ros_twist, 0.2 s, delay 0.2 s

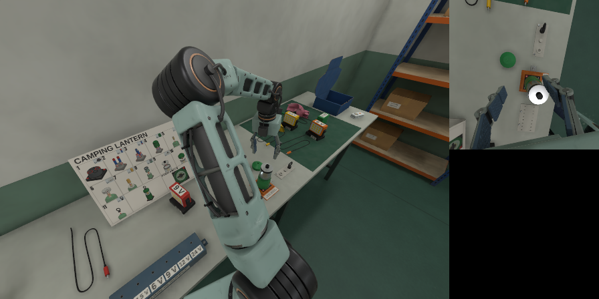R 447 -271 183, 0 -13 -99, -76 -64 8, 81. Base. Camera -2 103 691, 69 -28 -66, -38 -92 0

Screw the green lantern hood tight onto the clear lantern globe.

twist: {linear: {x: 0.084, y: -0.033, z: -0.104}, angular: {x: 0.14, y: 0.16, z: 1.90}}
gripper: {position: 0.082}
cmd_vel: {linear: {x: 0.000, y: 0.000}, angular: {z: 0.00}}
